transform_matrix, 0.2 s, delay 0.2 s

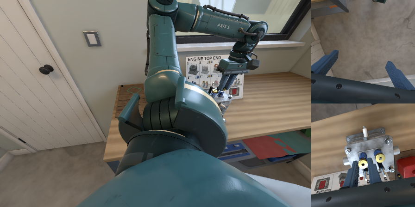R -168 -557 206, 0 0 -100, 93 37 0, 21. L 488 53 224, 0 0 -100, 0 100 0, 110. Base. Head -77 40. Camera 48 -83 455, 17 -75 -64, -98 -22 0
right matrix: -0.369 0.929 0.005 -0.168 0.929 0.369 -0.002 -0.557 -0.003 0.004 -1.000 0.206; gripper: 0.021
left matrix: -1.000 0.000 0.000 0.488 0.000 1.000 0.000 0.053 0.000 0.000 -1.000 0.224; gripper: 0.110
base: 0.000 0.000 0.000
head: -1.351 0.697

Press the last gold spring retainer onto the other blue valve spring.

right matrix: -0.369 0.929 0.005 -0.168 0.929 0.369 -0.003 -0.556 -0.005 0.003 -1.000 0.196; gripper: 0.000
left matrix: -1.000 -0.001 0.000 0.488 -0.001 1.000 0.000 0.053 0.000 0.000 -1.000 0.224
head: -1.348 0.697
